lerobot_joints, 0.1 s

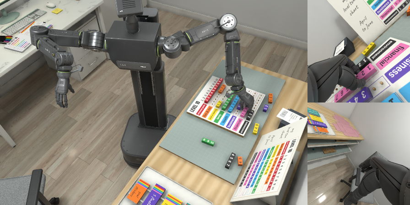R joints 144 76 -130 137 76 -72 63, 420 -259 1083, 0 0 -100, 100 0 0, 81, tips 13 -10 103, 18 89 104, 3 90 105, -11 90 102, -24 88 86. L joints 64 126 -108 117 34 -40 97, 180 629 871, 0 0 -100, -36 -93 0, 7, tips 13 -26 104, 13 -54 105, 5 -37 60, -8 -30 53, -18 -33 48. Torso joints 720. Base. Camera 1250 436 2099, -64 -19 -75, -21 97 -8
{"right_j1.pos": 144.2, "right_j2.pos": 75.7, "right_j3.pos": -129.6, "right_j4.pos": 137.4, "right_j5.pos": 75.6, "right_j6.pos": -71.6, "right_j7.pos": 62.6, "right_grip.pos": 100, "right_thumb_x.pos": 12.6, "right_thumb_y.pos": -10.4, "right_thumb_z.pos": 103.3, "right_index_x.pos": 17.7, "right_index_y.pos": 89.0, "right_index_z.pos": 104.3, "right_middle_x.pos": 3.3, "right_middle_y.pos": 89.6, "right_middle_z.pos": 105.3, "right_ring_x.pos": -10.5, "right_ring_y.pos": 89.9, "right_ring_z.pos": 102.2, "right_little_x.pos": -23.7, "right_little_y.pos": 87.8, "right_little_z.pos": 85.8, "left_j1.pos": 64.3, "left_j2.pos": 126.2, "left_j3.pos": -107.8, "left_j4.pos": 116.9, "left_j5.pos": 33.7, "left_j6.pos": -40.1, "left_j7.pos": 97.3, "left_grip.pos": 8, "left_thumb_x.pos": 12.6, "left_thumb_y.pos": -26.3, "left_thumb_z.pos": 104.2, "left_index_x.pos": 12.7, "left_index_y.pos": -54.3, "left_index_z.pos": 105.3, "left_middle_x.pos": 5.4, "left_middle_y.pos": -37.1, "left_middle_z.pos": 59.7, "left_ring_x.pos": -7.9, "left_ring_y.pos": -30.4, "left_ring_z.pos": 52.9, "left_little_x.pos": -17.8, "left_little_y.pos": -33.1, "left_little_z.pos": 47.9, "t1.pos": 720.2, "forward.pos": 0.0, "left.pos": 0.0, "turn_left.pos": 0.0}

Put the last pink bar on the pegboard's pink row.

{"right_j1.pos": 144.2, "right_j2.pos": 75.7, "right_j3.pos": -129.6, "right_j4.pos": 137.4, "right_j5.pos": 75.6, "right_j6.pos": -71.6, "right_j7.pos": 62.6, "right_grip.pos": 100, "right_thumb_x.pos": 12.5, "right_thumb_y.pos": -10.3, "right_thumb_z.pos": 103.3, "right_index_x.pos": 17.8, "right_index_y.pos": 89.0, "right_index_z.pos": 104.3, "right_middle_x.pos": 3.3, "right_middle_y.pos": 89.6, "right_middle_z.pos": 105.3, "right_ring_x.pos": -10.6, "right_ring_y.pos": 89.9, "right_ring_z.pos": 102.2, "right_little_x.pos": -23.7, "right_little_y.pos": 87.8, "right_little_z.pos": 85.8, "left_j1.pos": 65.0, "left_j2.pos": 125.6, "left_j3.pos": -109.1, "left_j4.pos": 116.5, "left_j5.pos": 32.4, "left_j6.pos": -40.1, "left_j7.pos": 98.2, "left_grip.pos": 0, "left_thumb_x.pos": 13.5, "left_thumb_y.pos": -34.9, "left_thumb_z.pos": 102.2, "left_index_x.pos": 13.8, "left_index_y.pos": -46.5, "left_index_z.pos": 103.2, "left_middle_x.pos": 5.3, "left_middle_y.pos": -37.0, "left_middle_z.pos": 59.5, "left_ring_x.pos": -7.9, "left_ring_y.pos": -30.2, "left_ring_z.pos": 52.8, "left_little_x.pos": -17.7, "left_little_y.pos": -33.1, "left_little_z.pos": 47.9, "t1.pos": 720.2, "forward.pos": 0.0, "left.pos": 0.0, "turn_left.pos": 0.0}
